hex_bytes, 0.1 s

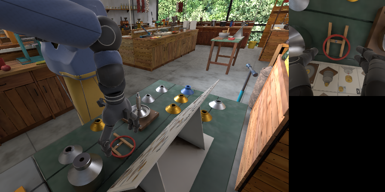R -100 393 341, -1 100 0, 56 0 83, 116, tips 0 -70 176, 15 68 178, -15 68 178. Base. Camera 452, -2 52 86, 100 3 0

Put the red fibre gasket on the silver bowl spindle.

8007FF8648008008003BD800800800800800800800800800800800800
